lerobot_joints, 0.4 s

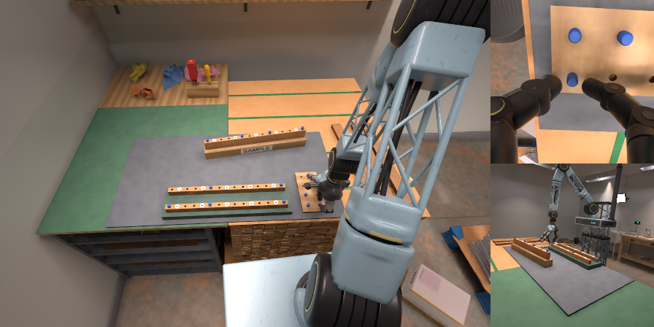R joints 25 40 1 137 -10 3 -11, 446 -172 57, 0 0 -100, 100 -7 0, 21, tips 0 -23 176, 30 125 157, 0 21 178, -30 124 157. Torso joints 727. Camera 15 195 939, 60 -7 -80, -11 -99 0
{"j1.pos": 25.0, "j2.pos": 39.7, "j3.pos": 1.1, "j4.pos": 137.0, "j5.pos": -9.8, "j6.pos": 3.5, "j7.pos": -10.5, "grip.pos": 14, "thumb_x.pos": 0.0, "thumb_y.pos": -23.3, "thumb_z.pos": 176.4, "index_x.pos": 30.3, "index_y.pos": 124.7, "index_z.pos": 156.9, "middle_x.pos": 0.0, "middle_y.pos": 20.6, "middle_z.pos": 178.4, "ring_x.pos": -30.3, "ring_y.pos": 124.3, "ring_z.pos": 157.0, "t1.pos": 727.2}

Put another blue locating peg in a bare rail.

{"j1.pos": 24.8, "j2.pos": 41.0, "j3.pos": 0.7, "j4.pos": 136.7, "j5.pos": -9.9, "j6.pos": 2.3, "j7.pos": -10.5, "grip.pos": 0, "thumb_x.pos": 0.0, "thumb_y.pos": -15.2, "thumb_z.pos": 176.4, "index_x.pos": 30.3, "index_y.pos": 124.0, "index_z.pos": 157.9, "middle_x.pos": 0.0, "middle_y.pos": 12.4, "middle_z.pos": 178.5, "ring_x.pos": -30.3, "ring_y.pos": 123.9, "ring_z.pos": 157.4, "t1.pos": 727.3}
